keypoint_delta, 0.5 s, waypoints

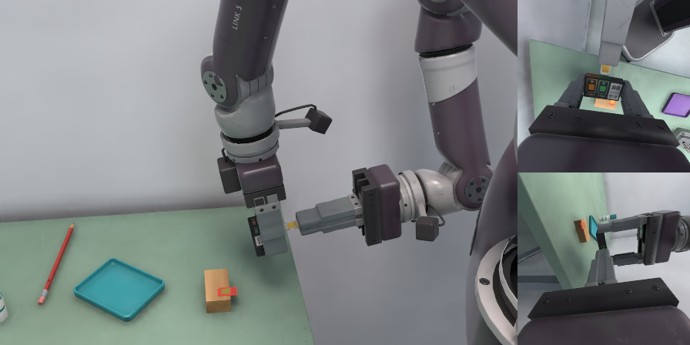R 64 481 631, -97 17 -17, -16 -99 -4, 0. L 14 482 621, 17 98 2, 16 -1 -99, 64. Camera 572, 0 54 84, 100 0 0

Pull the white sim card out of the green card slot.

R511497502500502499500502499 L500500500498500505501499496
